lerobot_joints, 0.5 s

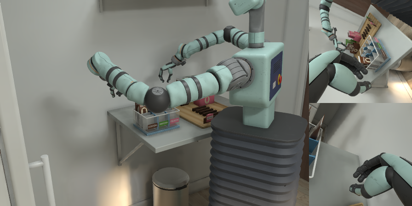R joints 89 66 -90 104 79 -48 61, 552 -174 210, 7 2 -100, 92 40 7, 13, tips 12 26 105, 20 52 105, 5 53 106. L joints 49 66 -19 77 150 -111 -54, 507 340 281, 33 -16 -93, 24 97 -8, 13, tips 12 -27 104, 21 -53 105, 5 -52 105. Torso joints 322. Base. Camera -326 1383 701, 49 -80 -33, -86 -52 -2
{"right_j1.pos": 89.1, "right_j2.pos": 66.4, "right_j3.pos": -89.7, "right_j4.pos": 104.0, "right_j5.pos": 78.6, "right_j6.pos": -48.4, "right_j7.pos": 60.7, "right_grip.pos": 17, "right_thumb_x.pos": 12.3, "right_thumb_y.pos": 26.5, "right_thumb_z.pos": 104.6, "right_index_x.pos": 19.9, "right_index_y.pos": 52.3, "right_index_z.pos": 105.5, "right_middle_x.pos": 5.3, "right_middle_y.pos": 52.6, "right_middle_z.pos": 105.5, "left_j1.pos": 49.4, "left_j2.pos": 66.1, "left_j3.pos": -18.8, "left_j4.pos": 77.4, "left_j5.pos": 149.8, "left_j6.pos": -111.5, "left_j7.pos": -53.7, "left_grip.pos": 17, "left_thumb_x.pos": 12.2, "left_thumb_y.pos": -26.6, "left_thumb_z.pos": 104.0, "left_index_x.pos": 20.5, "left_index_y.pos": -52.5, "left_index_z.pos": 104.9, "left_middle_x.pos": 5.3, "left_middle_y.pos": -52.5, "left_middle_z.pos": 104.8, "t1.pos": 322.0, "forward.pos": 0.0, "left.pos": 0.0, "turn_left.pos": 0.0}

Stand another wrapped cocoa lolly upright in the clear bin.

{"right_j1.pos": 74.3, "right_j2.pos": 77.0, "right_j3.pos": -76.3, "right_j4.pos": 86.6, "right_j5.pos": 133.3, "right_j6.pos": -50.8, "right_j7.pos": -23.9, "right_grip.pos": 17, "right_thumb_x.pos": 12.4, "right_thumb_y.pos": 26.1, "right_thumb_z.pos": 104.6, "right_index_x.pos": 19.9, "right_index_y.pos": 52.3, "right_index_z.pos": 105.4, "right_middle_x.pos": 5.3, "right_middle_y.pos": 53.1, "right_middle_z.pos": 105.6, "left_j1.pos": 49.5, "left_j2.pos": 66.1, "left_j3.pos": -18.9, "left_j4.pos": 77.3, "left_j5.pos": 149.7, "left_j6.pos": -111.5, "left_j7.pos": -53.7, "left_grip.pos": 17, "left_thumb_x.pos": 12.2, "left_thumb_y.pos": -26.5, "left_thumb_z.pos": 104.0, "left_index_x.pos": 20.5, "left_index_y.pos": -52.6, "left_index_z.pos": 104.9, "left_middle_x.pos": 5.3, "left_middle_y.pos": -52.7, "left_middle_z.pos": 104.9, "t1.pos": 322.0, "forward.pos": 0.0, "left.pos": 0.0, "turn_left.pos": 0.0}
